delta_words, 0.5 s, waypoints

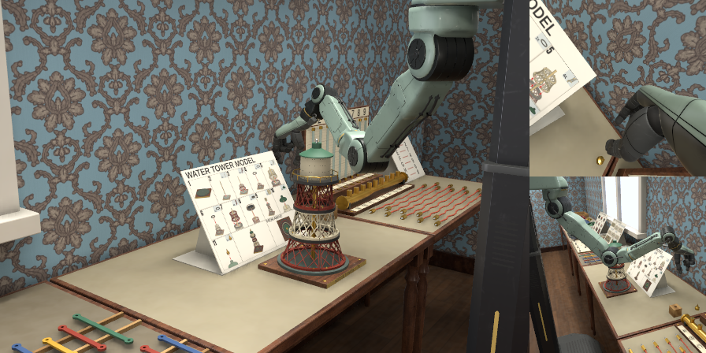R 85 372 1914, 4 99 17, -93 -3 38, 21, tips 19 28 149, 20 85 150, 8 52 90, -13 48 80. Base. Camera 1348, 0 22 98, 100 -1 0

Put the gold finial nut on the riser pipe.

R right 0 tipaway 0 close 1t500500500i499500500m500501500r500500500 B550500500
